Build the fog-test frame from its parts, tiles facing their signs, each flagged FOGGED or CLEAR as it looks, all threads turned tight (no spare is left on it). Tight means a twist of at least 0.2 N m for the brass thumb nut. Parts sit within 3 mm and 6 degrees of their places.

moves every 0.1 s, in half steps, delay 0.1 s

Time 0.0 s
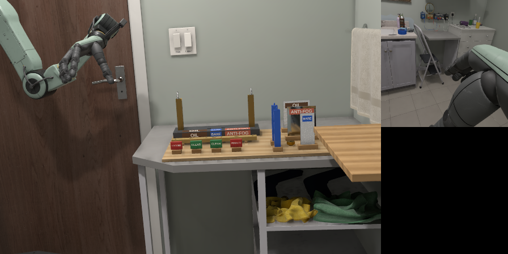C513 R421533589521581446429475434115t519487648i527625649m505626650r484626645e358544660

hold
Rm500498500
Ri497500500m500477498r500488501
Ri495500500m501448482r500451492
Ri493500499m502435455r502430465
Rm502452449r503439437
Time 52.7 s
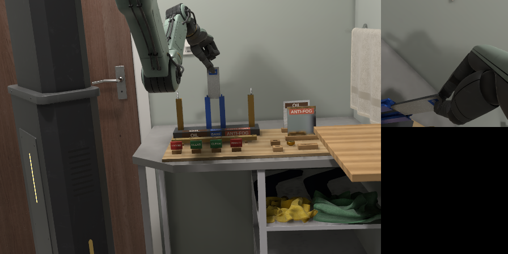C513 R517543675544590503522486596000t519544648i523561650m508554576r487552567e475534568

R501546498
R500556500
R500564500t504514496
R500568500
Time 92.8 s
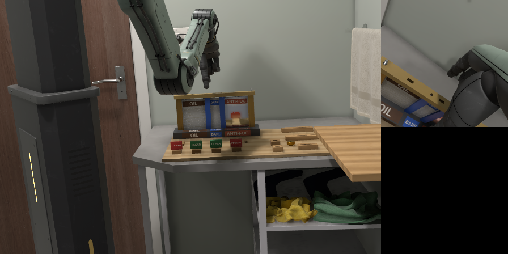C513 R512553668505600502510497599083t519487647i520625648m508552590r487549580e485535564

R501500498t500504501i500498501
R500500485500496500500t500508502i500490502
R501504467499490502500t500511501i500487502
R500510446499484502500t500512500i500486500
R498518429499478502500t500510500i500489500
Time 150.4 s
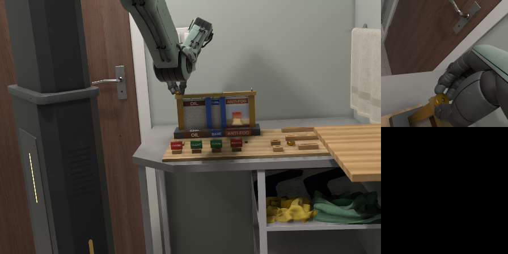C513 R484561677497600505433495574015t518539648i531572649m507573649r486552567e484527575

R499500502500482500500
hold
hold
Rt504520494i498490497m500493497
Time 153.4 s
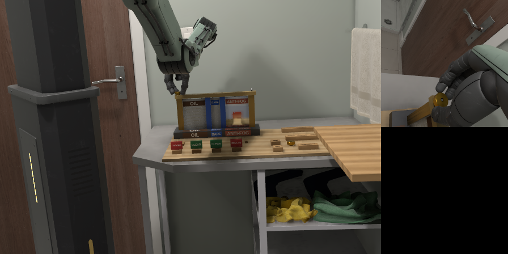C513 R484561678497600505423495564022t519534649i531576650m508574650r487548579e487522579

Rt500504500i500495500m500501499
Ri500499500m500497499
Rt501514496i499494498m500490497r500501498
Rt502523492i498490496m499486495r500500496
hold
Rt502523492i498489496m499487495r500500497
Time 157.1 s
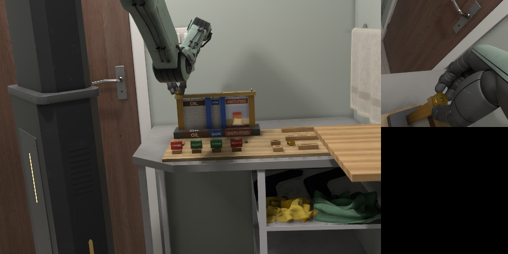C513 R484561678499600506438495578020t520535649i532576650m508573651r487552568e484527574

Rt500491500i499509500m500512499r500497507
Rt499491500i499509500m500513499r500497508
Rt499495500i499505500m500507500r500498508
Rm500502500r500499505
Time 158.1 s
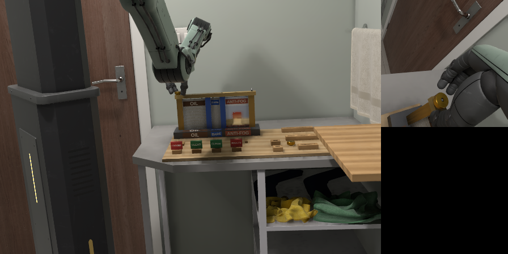C513 R483561678499600506438495578041t519526649i530586650m508586650r487549579e484528574

R502466499
R510452494
R518446488
R525458486
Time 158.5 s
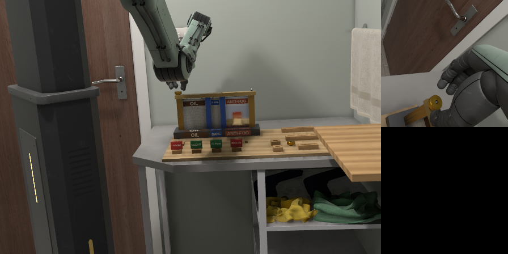C513 R484554677499600506438495578040t520527649i530586650m508586650r487549579e484526575

R524478488
R515492492
hold
hold
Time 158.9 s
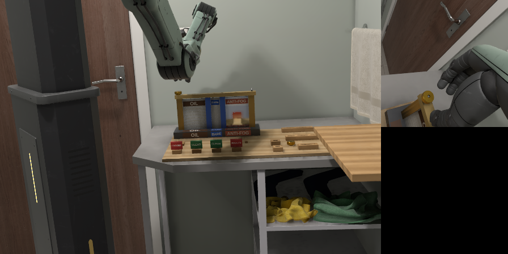C513 R489548675499600506438495578040t520527649i530586650m508586650r487549579e487526575

hold
hold
Rt500496501i500506501m500495498
Rt500484502i497519502m499480485
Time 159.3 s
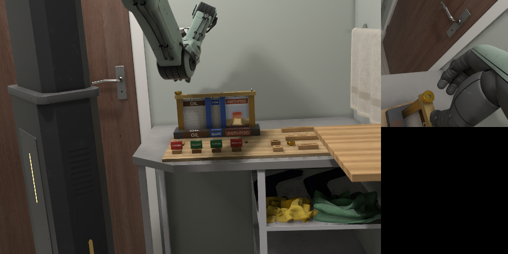C513 R489548674499600506438495578040t520527649i530586650m508586650r487549579e487526575

Rt500471501i493530501m499469463
Rt501469499i492528499m500473452
Rt500475497i493520496m501487462
Ri495510497m501497477
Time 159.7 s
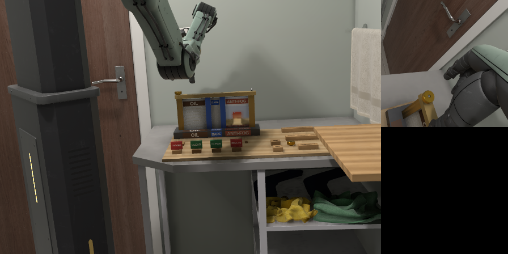C513 R489548674499600506438495578071t520496650i523618651m507553606r487549579e487526575

Rm500500490
Rm500500494
R502500499t500502501i500498501
R513504491500502500500t500506501i500495501
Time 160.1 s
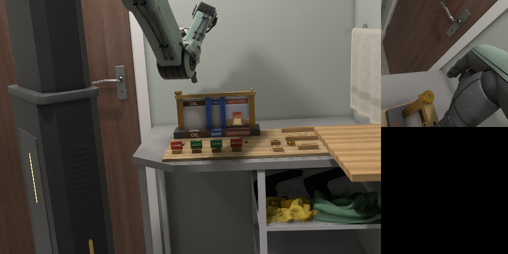C513 R489548674499600506438495578081t519488648i520623649m508552590r487549579e487526575

R528508483500506500500t500510501i500491501
R547512471500510500500t500511500i500490500
R562514463500514500500t500508500i499490500
R575518454498516501500t500506499i499490500
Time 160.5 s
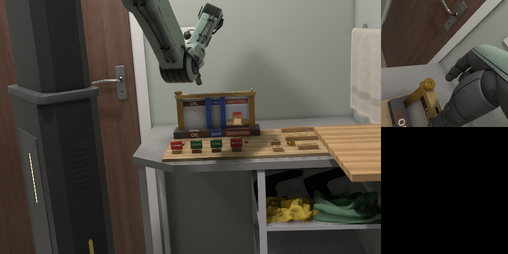C513 R497550670500600506443495582064t519499651i520612650m508552590r487549579e489528572

R584520448498518501500t500504499i500490500
R587524447498520499500t500507500i500489500
R587524447498522499500t500509500i500491500
R584526448498526499500t500510500i500496500
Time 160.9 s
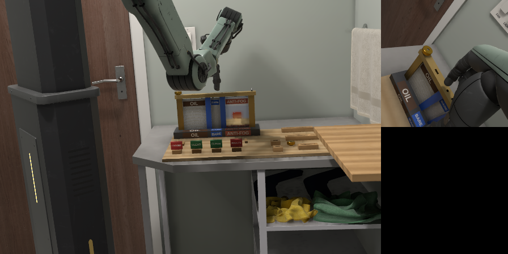C513 R515555658500600505455496589051t519506649i519599650m508552590r487549579e494533563

R584528448496528499500t500510500i500497500
R584530448496526499500t500505500i501492500m500500499r500500499
R584534450498526499500t500498500i500499500m501500500r500500501
R584538450498524499500t500499500m500500501
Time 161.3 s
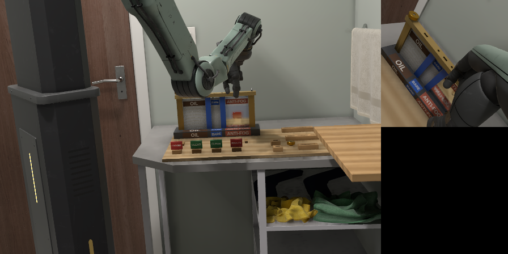C513 R535562647500600503475497597038t519516649i520592650m508552589r487549579e498536554

R584540450498520499500t500503500i500499500m500500501r500500501
R583542452498518499500t500504500i500501500
R581542454498518499500
R581542454498518499500
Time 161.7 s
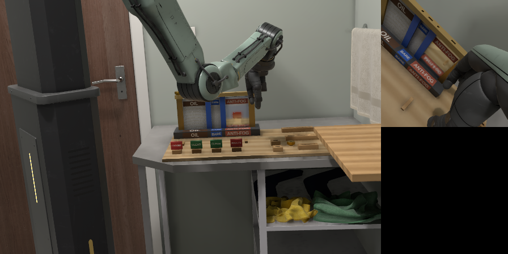C513 R553571636500600502490498600037t519517649i520594650m508552590r487549580e502538548

R581542454498516499500
R581544454498516499500
R576546456499516498500
R556552468499512498500
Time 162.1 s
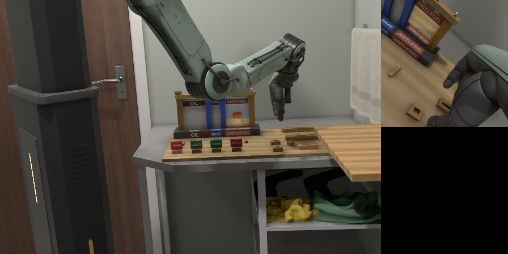C513 R572581625499600501503500600037t519517649i519595650m508552590r487549580e508537543

R536552481499508498500
R517542490501504498500
R505530497
R500518500
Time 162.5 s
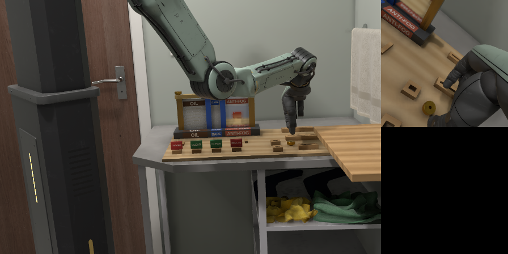C513 R579591621499600500509500600037t519517649i519595650m508552590r487549580e511536541

R500506500
hold
R500500500
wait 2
R498512499t500501500i500498500
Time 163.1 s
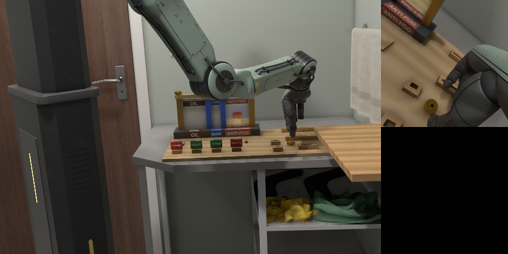C513 R579593621500600500509500600037t519517649i519595650m508552590r487549580e511536541

R498526499498502499500t500505500i500495500
R498532499i500495500
R500532500t500504500i500495500
R500530500t500504500i500494500
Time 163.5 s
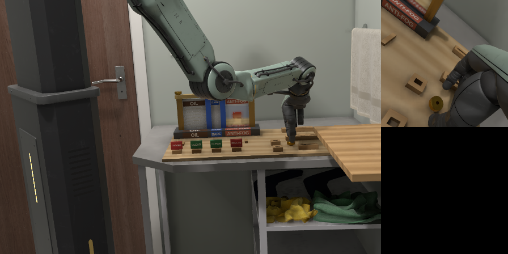C513 R579598621500600499509501600031t519521649i520591650m508552590r487549580e510536541

R500524500t500504500i500494500
R500512500t500505500i500494500
Rt500505500i500494500
Rt500505500i500494500
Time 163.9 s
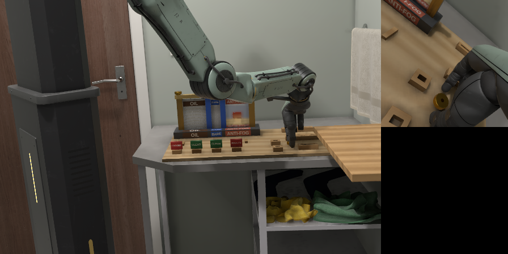C513 R579602621500600500509500600024t519526649i520585650m508552590r487549580e511536542

Rt500505500i501493500
Rt500506500i501492500
Rt500506499i501492499
Rt500506499i501491499
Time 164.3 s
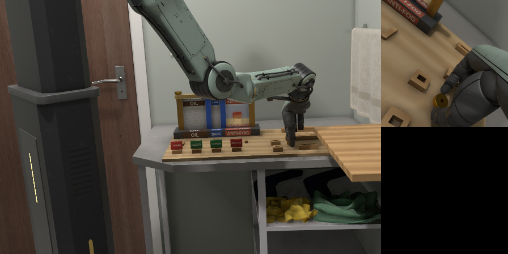C513 R579602621500600500509500600015t519532649i520580651m508552590r487549580e511536542

Rt500505499i501492499
R499504498t500501500i501495499
Rt501506498i502491497m500500497r500500497
Rt501511497i502487496m500499496r500500496
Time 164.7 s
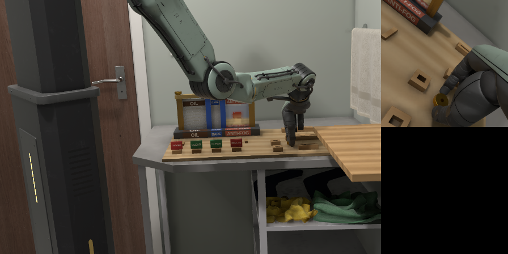C513 R579602621500600500510500600012t519534649i521577651m508552590r487549580e511536541

Rt502513497i502487496
Rm500500496r500500496
Rm500500496
R499500498m500500496r500500497
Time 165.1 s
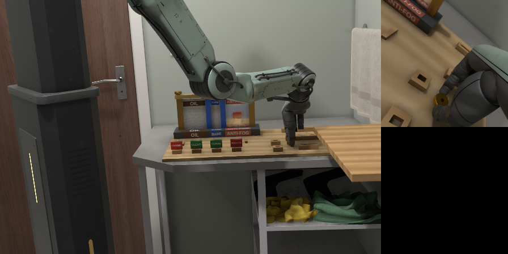C513 R579602621500600500510500600009t519536648i521576650m508552585r487549575e511536541

R499488498m500500496r500501497
R500472500
R498454508500498500500m500500496r500501497
R492442514499496502500
